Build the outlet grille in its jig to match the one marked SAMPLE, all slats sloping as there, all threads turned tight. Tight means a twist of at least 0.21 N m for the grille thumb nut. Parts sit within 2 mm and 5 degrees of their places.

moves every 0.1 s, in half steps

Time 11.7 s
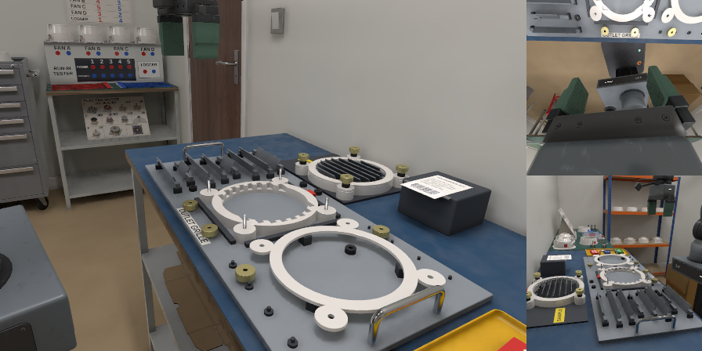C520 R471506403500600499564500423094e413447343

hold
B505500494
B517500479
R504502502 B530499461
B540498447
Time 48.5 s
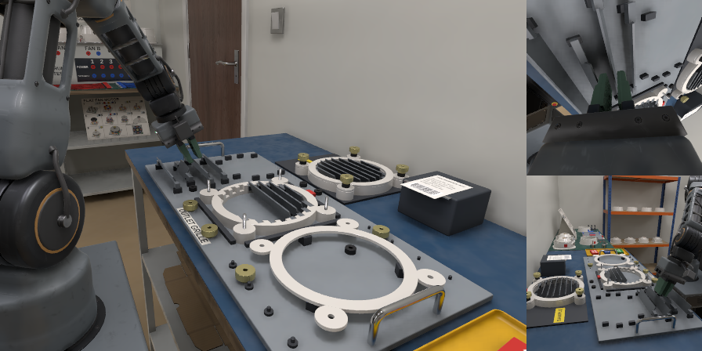C520 R462566458536592518581460544013e433476377

hold
hold
hold
R502500499500502500500
hold
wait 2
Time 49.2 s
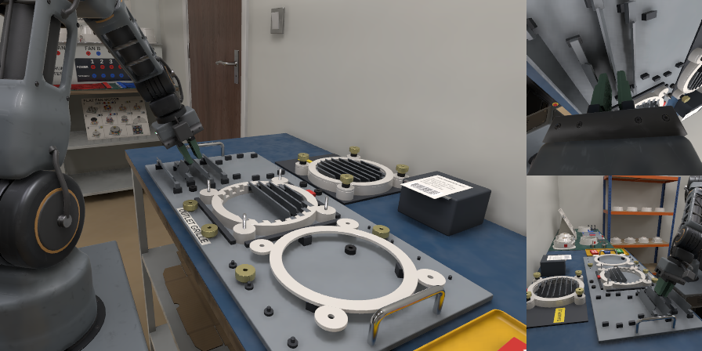C520 R462566458536592518581460543013e433476378

R504510505
R508520506
R510524505
R508520503500500500487
R505512503
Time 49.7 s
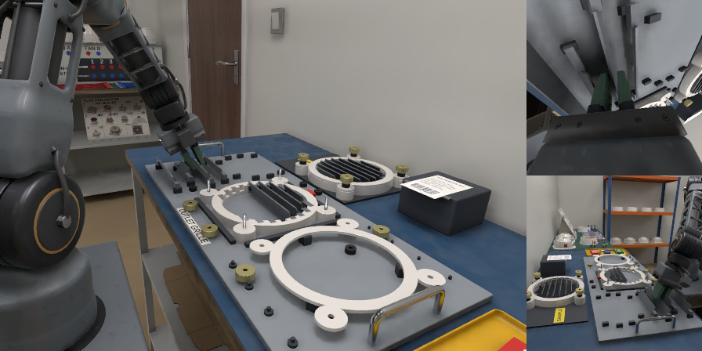C520 R464571459536592518581460543013e434478381

R503504500
hold
hold
hold
R500496500
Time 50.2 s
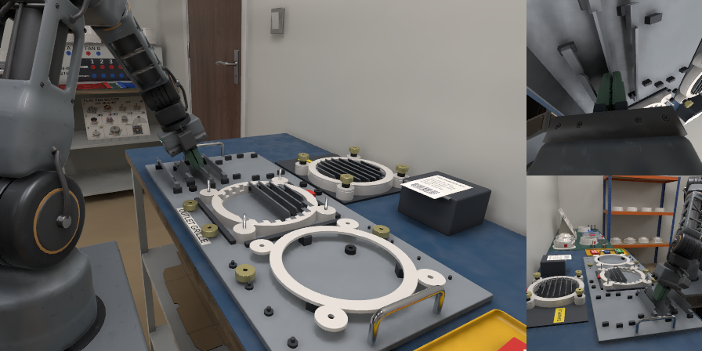C520 R464571459536592518581460543002e434478381

R500478500
R502458499
R505448493
R511452485
R534468460
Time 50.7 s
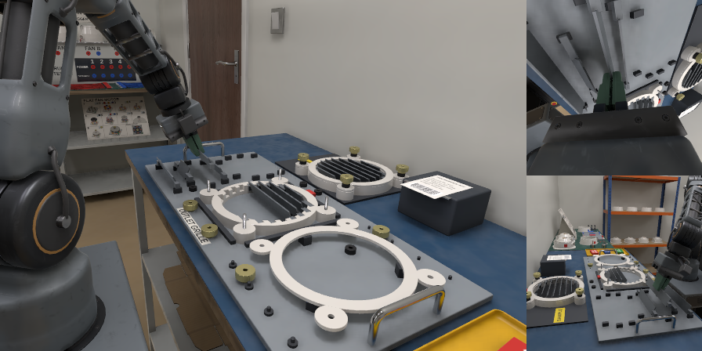C520 R465562458536592518581460543002e434475375

R556484433
R570494416
R574500409
R579500405
R579500405
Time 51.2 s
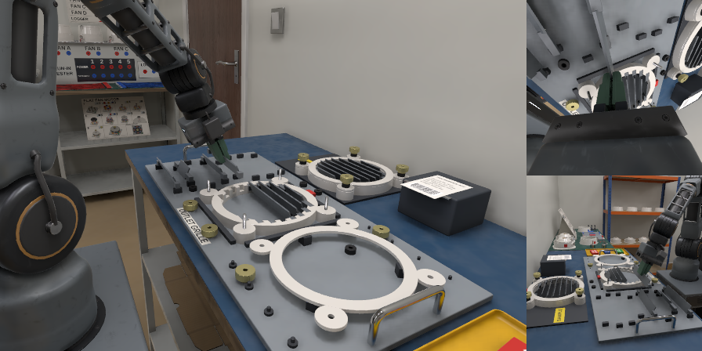C520 R484559435535592519581460543002e434471360

R577500406
R574502409
R560510426
R543520449
R523530475
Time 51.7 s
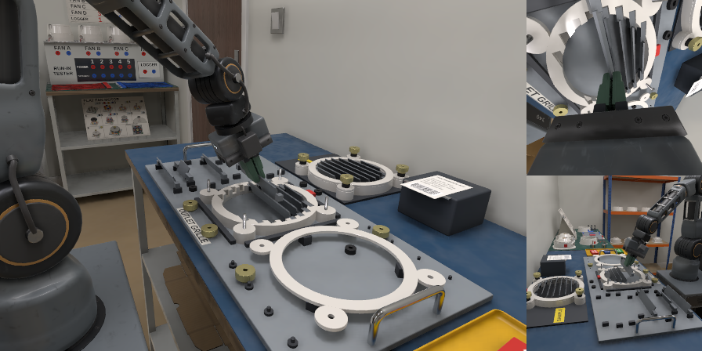C520 R501561414535592518581460543002e434470353

R506534492
R500524500
R500512500
hold
hold
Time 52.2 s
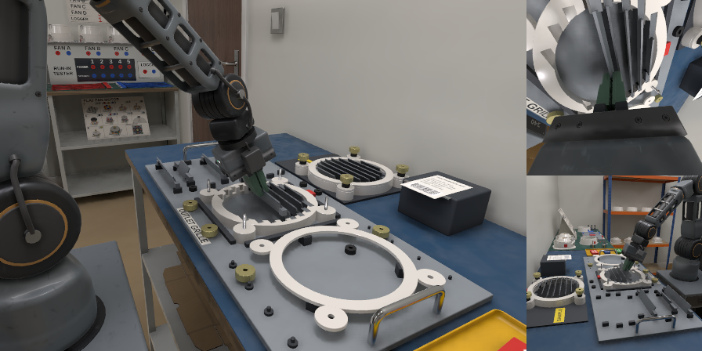C520 R501567413535592518581460543002e436471355

hold
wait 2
R500502500500498500500
R500504500
R500508500
R500510500
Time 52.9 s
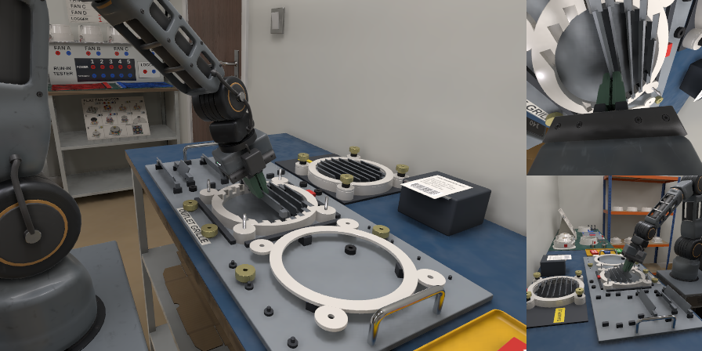C520 R501568413535592518581460544002e436471355

R500510500
R500510500
R500510500
R500510500
R500510500
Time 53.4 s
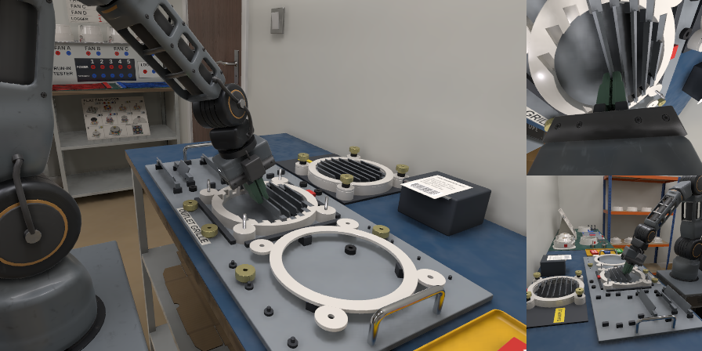C520 R501571413535592518581460544002e438471357

R500512500
R500508500
hold
hold
R500502500500498500510
R500502500500498500508
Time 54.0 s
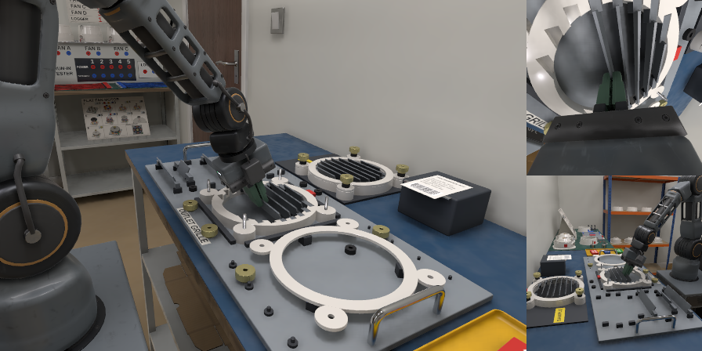C520 R501572413535592519580460544002e439471358

R500502500500500500500
hold
hold
hold
R499488498
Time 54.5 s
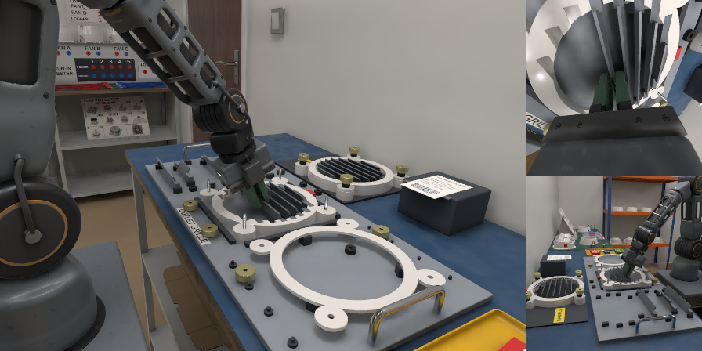C520 R501573413535592519580460544009e439471358

R490472495
R486458496
R487452501
R473460515500500500504
R445478537
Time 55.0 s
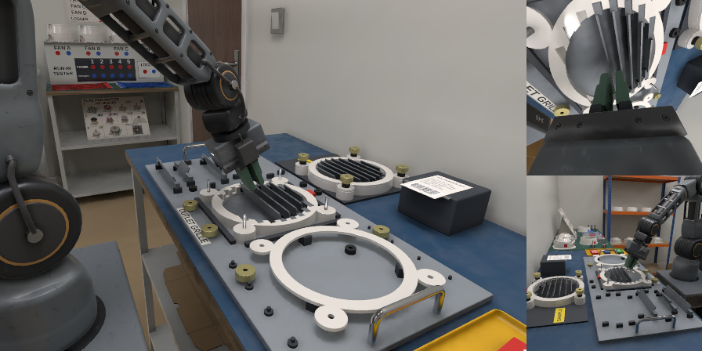C520 R498563413535592519580460544009e432470351

R420492554
R406498563
R399502567
R397504571501502502500
R399504570
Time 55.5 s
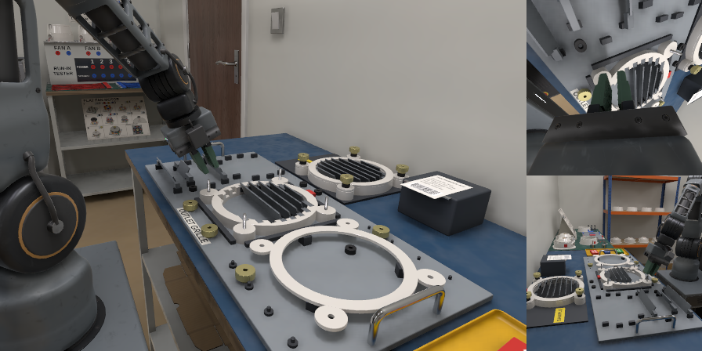C520 R472561431536591518580459543013e431470354

R397502568
R400504565
R408506562
R429514549
R457522530
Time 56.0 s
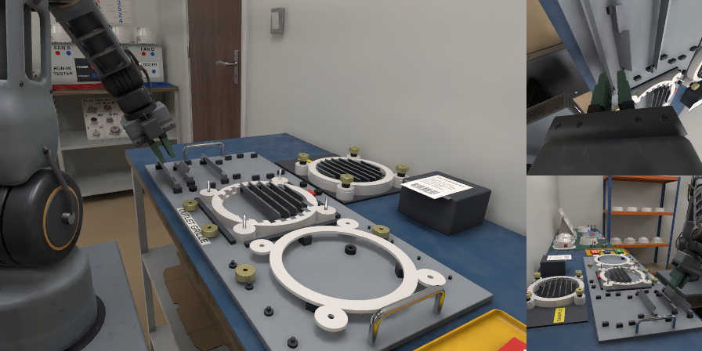C520 R448563447536591519581459543013e429472366

R481522514
R494516505
R500508500500500500500
hold
R500500500
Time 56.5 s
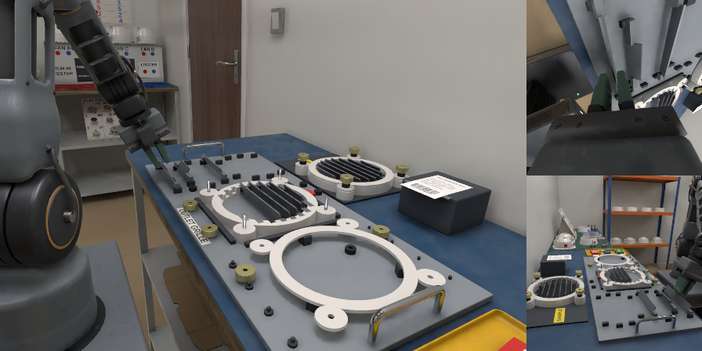C520 R446566449536591518581459543013e428473370

hold
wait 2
R504510505
R508518506
R508522506
R508522503500500500487
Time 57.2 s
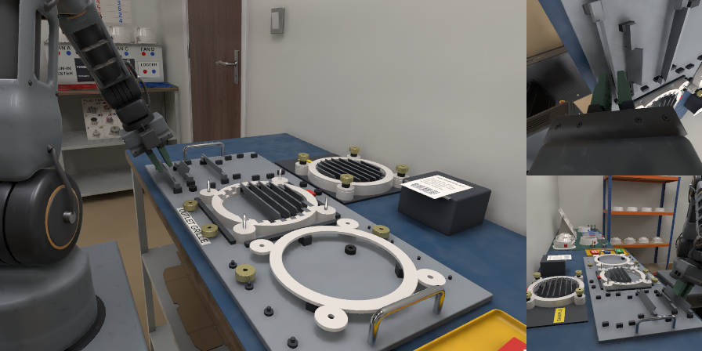C520 R447569450536591518581459543013e428474372

R505514503
hold
hold
R500498500
R500482500
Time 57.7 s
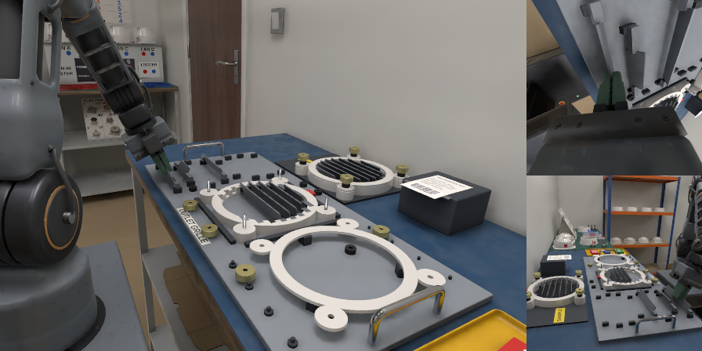C520 R447571451536591518581459543002e429475374

R502462499
R503450497
R509452492
R531464475
R555480457
